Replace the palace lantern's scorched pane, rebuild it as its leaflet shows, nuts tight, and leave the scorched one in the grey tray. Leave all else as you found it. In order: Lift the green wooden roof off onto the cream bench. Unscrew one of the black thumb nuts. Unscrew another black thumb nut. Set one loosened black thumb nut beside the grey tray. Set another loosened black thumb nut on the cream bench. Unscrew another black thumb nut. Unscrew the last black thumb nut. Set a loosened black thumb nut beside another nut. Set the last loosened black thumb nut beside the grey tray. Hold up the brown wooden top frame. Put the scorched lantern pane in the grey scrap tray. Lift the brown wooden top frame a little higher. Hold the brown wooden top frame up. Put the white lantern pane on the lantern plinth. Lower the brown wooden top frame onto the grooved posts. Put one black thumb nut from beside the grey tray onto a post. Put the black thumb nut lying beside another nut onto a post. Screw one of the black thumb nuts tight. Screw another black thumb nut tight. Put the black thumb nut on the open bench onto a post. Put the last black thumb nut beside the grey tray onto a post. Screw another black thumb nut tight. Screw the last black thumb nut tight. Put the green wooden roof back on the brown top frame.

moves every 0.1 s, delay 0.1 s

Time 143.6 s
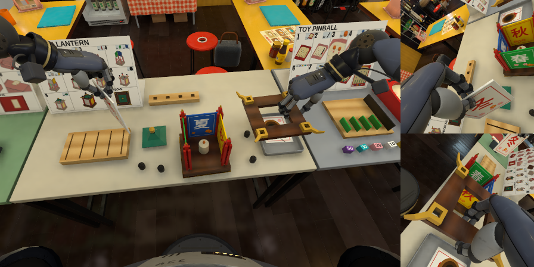C556 R572615347500600500401500487033t515523624i524571625m506571626r490543556l478542551e626555283 L439592345501600503428502431000t516460624i523447625m507447625r490457556l478459551e366554269 E500556

L540488490501483499500e510494523
L542493488500482499500e514492529
L544497488500482499500
L545499488501482499500
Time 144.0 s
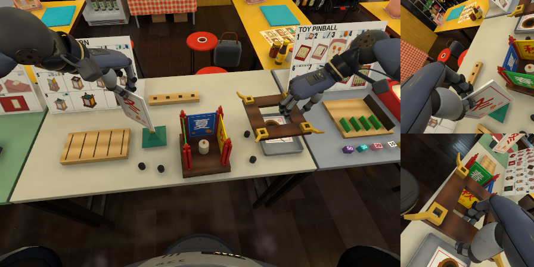C556 R572615347500600500401500487033t515523624i524571625m506571626r490543556l478542551e626555283 L459587339500600504452504413000t515460624i523447625m507448625r490457556l478459551e374551284 E500556

L545500488501482499500
L545500488500482499500
L545500488500482499500
L545499488500482499500e558491544
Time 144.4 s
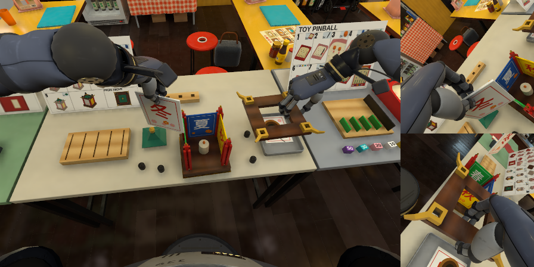C556 R572615347500600500401500487033t515523624i524571625m506571626r490543556l478542551e626555283 L479587334500600506477506403000t515460624i523447625m507448625r490457556l478459551e392550304 E500556

L545499488501482499500e564491539
L545500488501483500500e566485532
L543500488500484500500e564472522
L534499490500486499500e553468511
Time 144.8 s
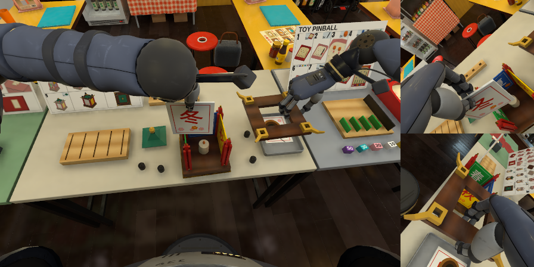C556 R572616347500600500401500487033t515523624i524571625m506571626r490543556l478542551e626555283 L499587329499600506503506400000t515460624i523447625m507448625r490457556l478459551e421542318 E500556

L524499493501490499500e538475504
L511499496500495500500e521487501
hold
hold
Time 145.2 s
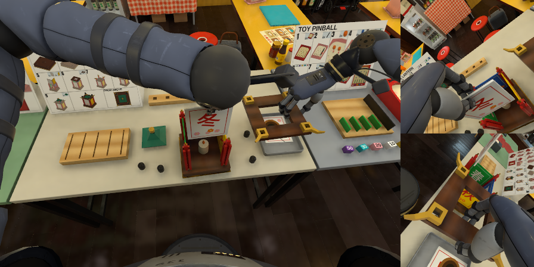C556 R572615347500600500401500487033t515523624i524571625m506571626r490543556l478542551e625555283 L505587327498600507513507401000t515460624i523448625m507448625r490457556l478459551e431535320 E500556

L499500500
L501501499
L501506500498500500500e501496499
L501512500497500501500e501493499
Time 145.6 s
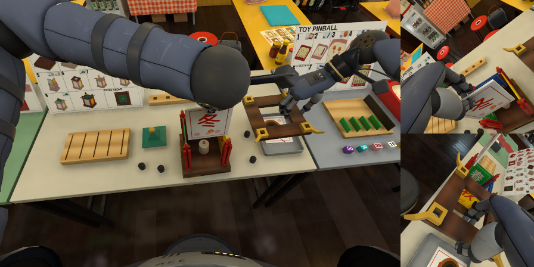C556 R572616347500600500401500487033t515523624i524571625m506571626r490543556l478542551e625555283 L505589327499600505513505401000t515460624i523448625m507448625r490457556l478459551e431535319 E500556

L500515500498500501500e502497500
L499515500
L500514500
L500513500
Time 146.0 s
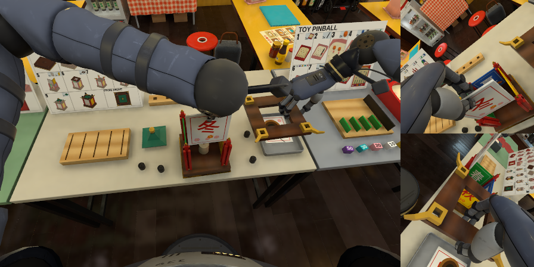C556 R572616347500600500401500487033t515523624i524571625m506571626r490543556l478542551e626555283 L506596327498600503513504401000t515460624i523447625m507448625r490457556l478459551e432536320 E500556

Rt503527491i498485496m500486494 L500508499
hold
hold
hold
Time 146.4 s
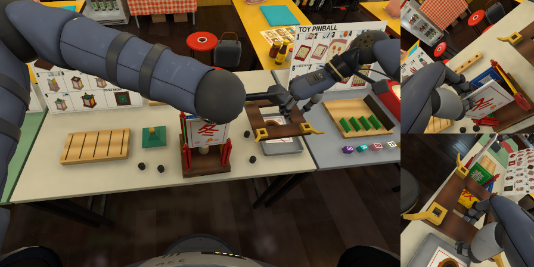C556 R572616347500600500401500487033t516523624i523571625m507571625r490543556l478542551e626555283 L506598327498600504513504401000t515460624i523447625m507448625r490457556l478459551e433537320 E500556

L500501500
L500503500
L500505500
L500506500
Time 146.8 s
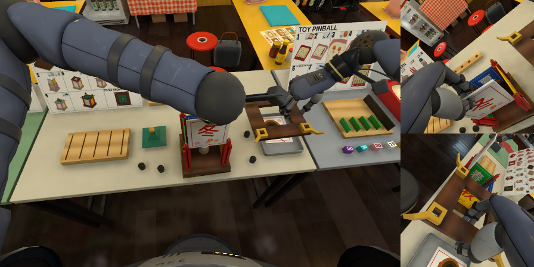C556 R572616347500600500401500487033t516523624i523571625m507571625r490543556l478542551e626555283 L506599327498600504513504401000t515460624i523447625m507448625r490457556l478459551e433538320 E500556

L500506500
L500505499t504458473i495522488m497523484
hold
hold
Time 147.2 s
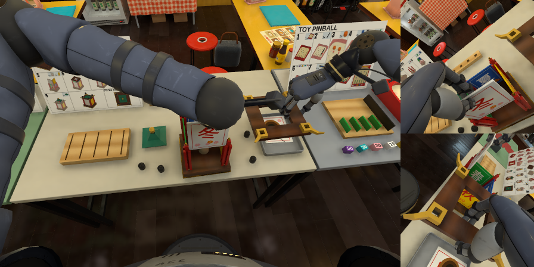C556 R572616347500600500401500487033t516523624i523571625m507571625r490543556l478542551e626555283 L506601327498600504513504401000t515460624i523447625m507448625r490457556l478459551e433539320 E500556

hold
L500512500
L500524500
L499530500e504515502
L499532500e503515502
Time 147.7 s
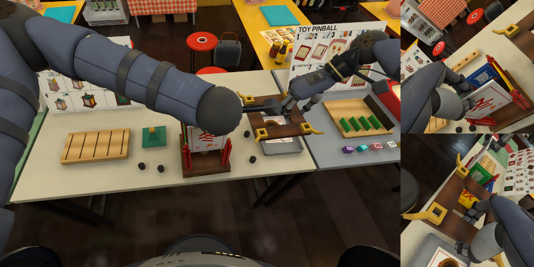C556 R572616347500600500401500487033t516523624i523571625m507571625r490543556l478542551e626555283 L506608327498600504513504401000t515460624i523447625m507448625r490457556l478459551e434544321 E500556

L500532499e503519502
L500532499e504521502
L500531499e503518501
L500528499e502515501
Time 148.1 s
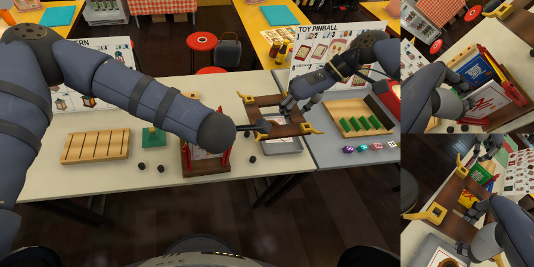C556 R572616347500600500401500487033t516523624i523571625m507571625r490543556l478542551e626556283 L506623327498600503513504401000t515460624i523447625m507448625r490457556l478459551e436553322 E500556

Re500499500 L499520500e502512500
L500513500500500500500e501507500
L500510499500501500500
L500510499t502466482i496517492m498518489
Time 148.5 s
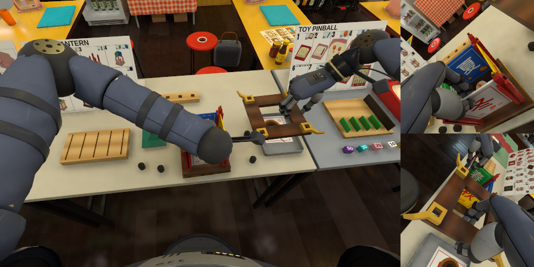C556 R572616347500600500401500487033t516523624i523571625m507571625r490543556l478542551e625555283 L506632327498600503513504401000t515460623i523447625m507448625r490457556l478459551e437557321 E500556

L500506500t500488496i499506498m499507497
Lt500501500i499499500m500499500
Lt500502500i497497500m500498500
Lt500502499i499497499m500497499
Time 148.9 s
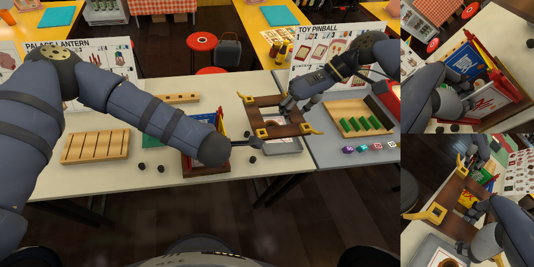C556 R572616347500600500401500487033t516523624i523571625m507571625r490543556l478542551e625555283 L506634327498600503512504401001t515462624i524446625m506446625r490457556l478459551e437558321 E500556

Lt500503500i500496500m500496500
Lt500511500i500488500m500487500r500500503l500500503
Lm500489501r500501504l500501503
Lm500492500r500502507l501502506
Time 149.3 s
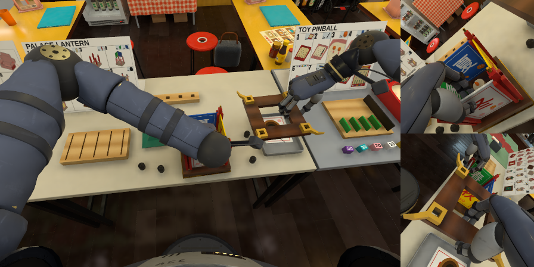C556 R572616347500600500401500487033t516523624i523571625m507571625r490543556l478542551e626555283 L506634327498600503512504401016t515469624i523438625m506438625r490458557l478459552e437558322 E500556

Lr500501504l500501503
Lr500499504l500500503
R496499499 L499497500r500500502l500500502
R486499499 L499489500r500500502
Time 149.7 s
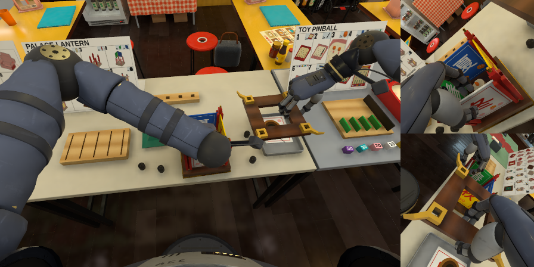C556 R572616347500600500401500487033t516523624i523571625m507571625r490543556l478542551e625555283 L506634327498600503512504401026t515474624i523433625m506433625r490458563l478460557e437558322 E500556

R476499499 L500482500t500507500i500492500m500493500
R470499498 L500479500t500513500i500487500m500487500r500501501l501500501
R468500498 L498475500r500501501e496484501
R468501498 L497467501e494477499
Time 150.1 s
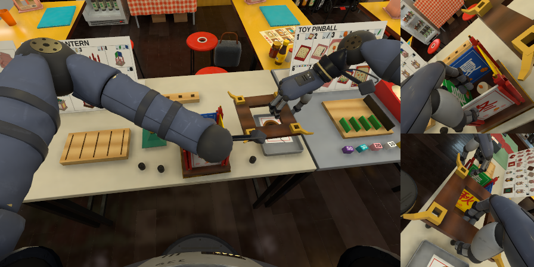C556 R561616347500600500401500487033t516523624i523571625m507571625r490543556l478542551e623555287 L506626327498600503512504401043t515482624i523424625m506424625r490459565l479460559e436552322 E500556

R468501498e491499512 L495465503500504500500r500500501l500501501
R468501498e489497514 L492474504499515500500
R467500498 L490485506499524500500
R467501498 L487490507499529500500
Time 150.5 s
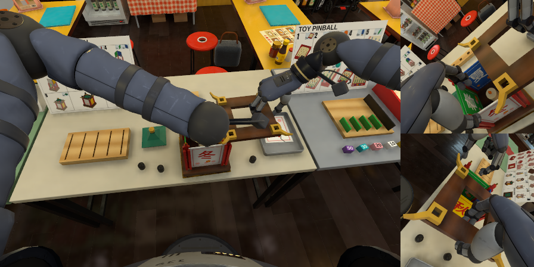C556 R547616346500600500401500487033t516523624i523571625m507571625r490543556l478542551e617554293 L503613329498600503497503400052t515487624i523420625m506420625r490460566l478461560e424543319 E500556

R467501498 L486491508499531500500
R467501499 L485492509499531500500e456490481
R469501498 L485492509499531500500e459489479
R470501498 L485493509499531500500e465491479
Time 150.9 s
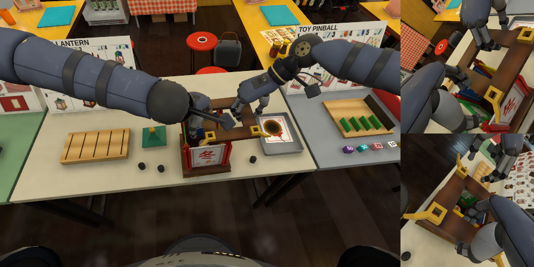C556 R533617346500600500401500487033t516523624i523571625m507571625r490543556l478542551e611555300 L497609333499600502452501412052t515487624i523420625m506420625r490460566l478461560e405539311 E500556

R470501498 L485493508499531500500e471490480
R474500499 L486492509499530500500e478488483
R480500499 L486493510499529500500e485485486
R490500499 L487493509499527500500
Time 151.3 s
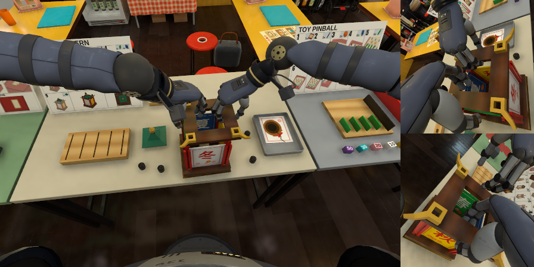C556 R520618345501600500401501487033t516523624i523571625m507571625r490543556l478542551e605555305 L491606336499600501417500444052t515487624i523420625m506420625r490460566l478461560e396533304 E500556

L489493509500525500500e487513494
L491494507499523499500e488530498
L490495506499521500500
L493497504500515500500
